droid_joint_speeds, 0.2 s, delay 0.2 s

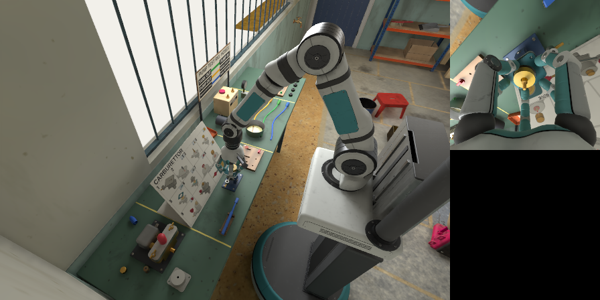R joints 1 26 124 0 30 0, 483 -7 105, -1 0 -100, 100 -2 -1, 54, tips 0 -30 147, 38 -12 146, 21 31 146, -21 30 146, -37 -12 146. Torso joints 774. Base. Camera 236 612 935, 28 -62 -73, -91 -40 -1

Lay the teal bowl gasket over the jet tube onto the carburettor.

[0.00, 0.00, 0.00, 0.00, 0.00, 0.00, 0.56, 0.000, -0.074, 0.004, 0.033, -0.008, 0.003, 0.026, 0.036, 0.002, -0.032, 0.047, 0.003, -0.036, -0.014, 0.002, 0.000, 0.000, 0.000, 0.00]
